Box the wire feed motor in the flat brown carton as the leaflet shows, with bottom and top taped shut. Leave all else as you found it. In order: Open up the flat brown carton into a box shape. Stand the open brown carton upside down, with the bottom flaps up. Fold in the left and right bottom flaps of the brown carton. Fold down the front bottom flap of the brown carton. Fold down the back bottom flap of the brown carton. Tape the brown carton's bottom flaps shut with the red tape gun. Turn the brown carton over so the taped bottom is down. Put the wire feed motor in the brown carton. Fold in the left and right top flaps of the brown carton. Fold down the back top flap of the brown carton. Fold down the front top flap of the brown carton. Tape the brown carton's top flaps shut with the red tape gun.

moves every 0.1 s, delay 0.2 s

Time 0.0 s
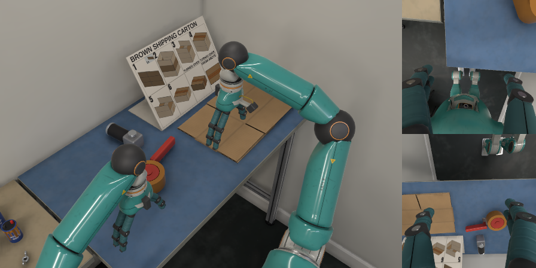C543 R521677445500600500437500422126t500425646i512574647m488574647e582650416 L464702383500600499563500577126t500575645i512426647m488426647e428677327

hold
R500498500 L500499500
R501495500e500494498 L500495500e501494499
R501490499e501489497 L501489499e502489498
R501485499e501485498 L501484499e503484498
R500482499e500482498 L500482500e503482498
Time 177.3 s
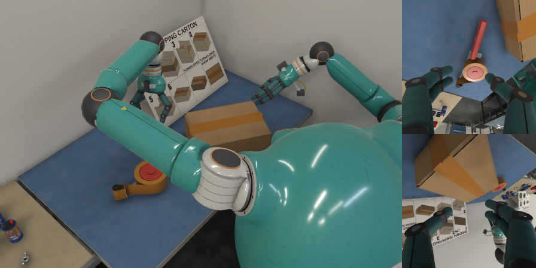C543 R549687498423564496481471406060t500460646i512538647m488538646e652688473 L462694476493597475596499471059t500539645i512462647m488462647e444637419

hold
R499502500
L500502499
hold
R500501500 L500501500
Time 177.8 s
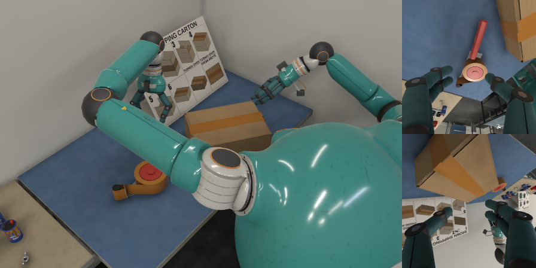C543 R549687498423564496480471406060t500460646i512538647m488538646e652688473 L462694476493596475596500471059t500539645i512462647m488462647e444637419

hold
hold
hold
hold
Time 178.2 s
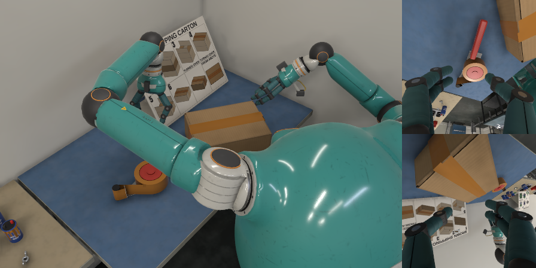C543 R549688498423564496480471406060t500460646i512538647m488538646e652688473 L462694476493596475596500471059t500539645i512462647m488462647e444637419

hold
hold
hold
hold
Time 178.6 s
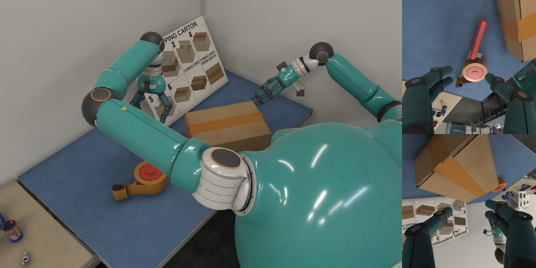C543 R549688498423564496480471406060t500460646i512538647m488538646e652688473 L462694476493596475596500471059t500539645i512462647m488462647e444637419

done
